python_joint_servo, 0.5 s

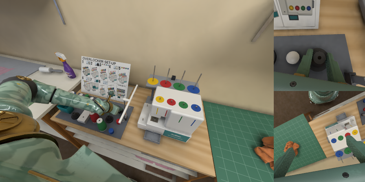R joints 154 29 -96 90 -94 144 -168, 323 -129 644, 0 0 -100, 0 100 0, 110. L joints 53 71 -96 108 15 -41 -85, 443 366 47, 63 -4 -77, -7 -100 0, 29. Torso joints 365. Base. Head 30 45. Camera 128 41 645, 62 35 -70, 50 -87 0
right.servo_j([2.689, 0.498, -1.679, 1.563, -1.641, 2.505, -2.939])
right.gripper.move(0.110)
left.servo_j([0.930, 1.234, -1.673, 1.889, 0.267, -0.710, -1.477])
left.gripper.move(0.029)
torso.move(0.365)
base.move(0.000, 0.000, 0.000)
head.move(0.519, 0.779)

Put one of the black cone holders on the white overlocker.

left.servo_j([1.150, 1.377, -1.627, 2.144, 0.688, -0.899, -1.701])
left.gripper.move(0.000)
